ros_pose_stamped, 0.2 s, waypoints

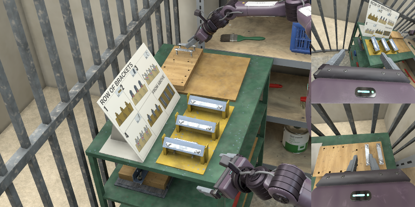R 620 -642 122, 71 -10 -70, -14 -99 0, 34. L 409 282 252, 66 -55 -51, -46 -84 30, 110. Base. Camera 305 1174 1238, 21 -75 -62, -98 -20 -9
right_pose: {position: {x: 0.6201, y: -0.6418, z: 0.1216}, orientation: {x: 0.919, y: -0.066, z: 0.389, w: 0.029}}
right_gripper: {position: 0.0340}
left_pose: {position: {x: 0.4088, y: 0.2820, z: 0.2524}, orientation: {x: 0.857, y: -0.143, z: 0.427, w: 0.249}}
left_gripper: {position: 0.1100}
base: {forward: 0.0000, left: 0.0000, turn_left: 0.000}

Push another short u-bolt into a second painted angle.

right_pose: {position: {x: 0.6290, y: -0.6608, z: 0.1168}, orientation: {x: 0.918, y: -0.066, z: 0.389, w: 0.031}}
left_pose: {position: {x: 0.4089, y: 0.2819, z: 0.2522}, orientation: {x: 0.857, y: -0.143, z: 0.427, w: 0.249}}
base: {forward: 0.0000, left: 0.0001, turn_left: 0.000}
